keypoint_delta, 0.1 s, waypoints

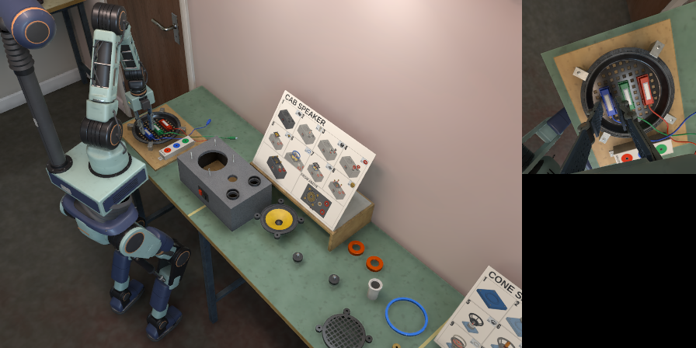R -462 1473 1667, 2 100 0, 79 -2 61, 30. Base. Camera 1532, 1 72 69, 100 -1 0

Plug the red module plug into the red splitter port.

R498485495509504519519496501 B500500500
